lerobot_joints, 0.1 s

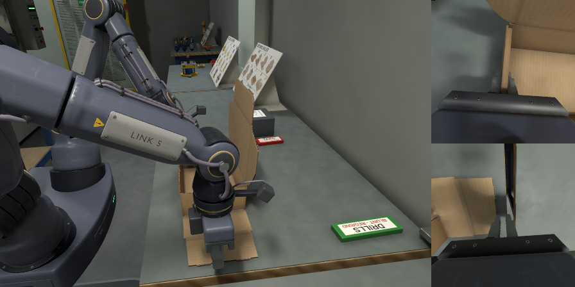R joints 21 27 20 100 -34 59 13, 458 -282 33, 0 0 -100, 5 -100 0, 12. L joints -22 27 -2 124 -83 27 94, 460 115 21, 51 2 -86, 4 -100 1, 10. Torso joints 450. Base. Camera 432 -674 462, 7 90 -43, 99 -10 -3
{"right_j1.pos": 21.3, "right_j2.pos": 26.6, "right_j3.pos": 20.4, "right_j4.pos": 99.7, "right_j5.pos": -34.4, "right_j6.pos": 58.9, "right_j7.pos": 13.4, "right_grip.pos": 10, "left_j1.pos": -21.5, "left_j2.pos": 27.4, "left_j3.pos": -1.5, "left_j4.pos": 124.1, "left_j5.pos": -83.2, "left_j6.pos": 27.4, "left_j7.pos": 93.6, "left_grip.pos": 9, "t1.pos": 450.2, "forward.pos": 0.0, "left.pos": 0.0, "turn_left.pos": 0.0}

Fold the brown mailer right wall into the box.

{"right_j1.pos": 21.2, "right_j2.pos": 26.6, "right_j3.pos": 20.5, "right_j4.pos": 99.4, "right_j5.pos": -34.3, "right_j6.pos": 59.2, "right_j7.pos": 13.3, "right_grip.pos": 8, "left_j1.pos": -22.4, "left_j2.pos": 29.3, "left_j3.pos": -3.2, "left_j4.pos": 125.2, "left_j5.pos": -90.9, "left_j6.pos": 26.7, "left_j7.pos": 101.4, "left_grip.pos": 8, "t1.pos": 448.7, "forward.pos": 0.0, "left.pos": 0.0, "turn_left.pos": 0.0}
